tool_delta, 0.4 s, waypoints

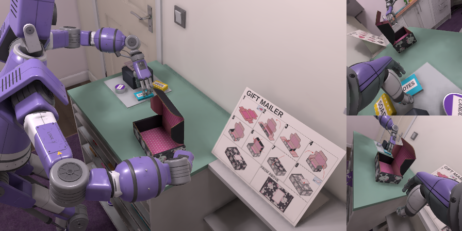R 29 910 795, 4 98 20, 19 -20 96, 46, tips 15 16 124, 21 78 125, 4 77 126, -13 77 122. L -145 971 1371, 0 100 0, -48 0 88, 66, tips 15 -6 125, 21 -88 125, 4 -87 126, -12 -85 122. Base. Camera 1817, 0 64 77, 100 -1 0

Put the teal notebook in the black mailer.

R500500500500500500499t500500500i500500500m500500500r500500500 L500500531500500500503t500502500i500499500m500498500r500496499 B500500500
